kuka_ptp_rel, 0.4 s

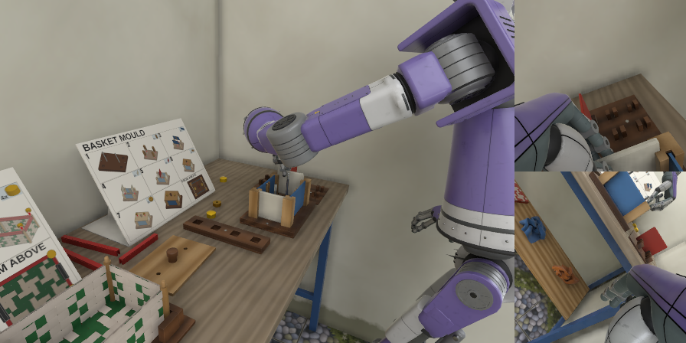R joints -54 19 -4 118 7 -1 -28, 96 -201 769, 31 -18 -93, 80 58 15, 96, tips 15 -12 123, 21 106 124, 4 106 125, -13 107 122. L joints 65 33 -57 72 90 -66 -34, 502 101 924, -25 -11 -96, -48 88 2, 1, tips 15 -38 125, 24 -54 126, 6 -55 125, -10 -43 56. Torso joints 515. Base. Camera -193 823 1303, 71 -61 -36, -64 -77 4

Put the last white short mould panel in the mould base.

L: PTP_REL {A1 -1.07, A2 -1.41, A3 0.00, A4 -3.12, A5 0.11, A6 0.72, A7 -3.08}
L: GRIP(0.0)
L: SET_index({index_x 1.2, index_y -1.0, index_z 1.1})
L: SET_middle({middle_x -0.8, middle_y 0.8, middle_z -1.1})
